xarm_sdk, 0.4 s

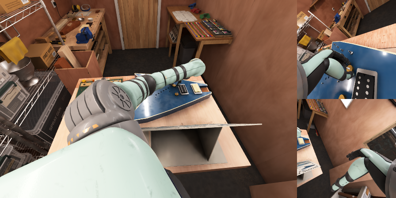R 341 38 573, 0 0 -100, 100 0 0, 81, tips 13 -10 103, 18 89 104, 3 90 105. L 470 508 57, 0 0 -100, 44 -90 0, 19, tips 13 -23 105, 20 -55 106, 5 -54 106. Base. Head 60 49. Camera 33 70 605, 32 57 -75, 87 -50 0
right.set_servo_cartesian([341.2, 37.6, 573.3, -179.9, 0.0, 90.1])
right.set_gripper_position(850)
right.move_thumb(12.6, -10.3, 103.3)
right.move_index(17.8, 89.0, 104.3)
right.move_middle(3.4, 89.6, 105.3)
left.set_servo_cartesian([469.7, 507.7, 56.8, 179.8, 0.1, 25.9])
left.set_gripper_position(197)
left.move_thumb(12.9, -23.4, 104.7)
left.move_index(20.1, -55.1, 105.5)
left.move_middle(5.1, -54.4, 105.8)
base.move(0.0, 0.0, 0.0)
head.move(60.3, 48.7)

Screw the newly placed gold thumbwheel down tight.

right.set_servo_cartesian([341.1, 37.6, 573.4, -179.9, 0.0, 90.1])
left.set_servo_cartesian([470.4, 508.8, 57.0, 179.7, 0.0, 7.6])
left.set_gripper_position(3)
left.move_thumb(13.7, -36.5, 101.6)
left.move_index(19.3, -47.9, 103.8)
left.move_middle(5.0, -47.4, 103.3)
head.move(60.1, 48.6)
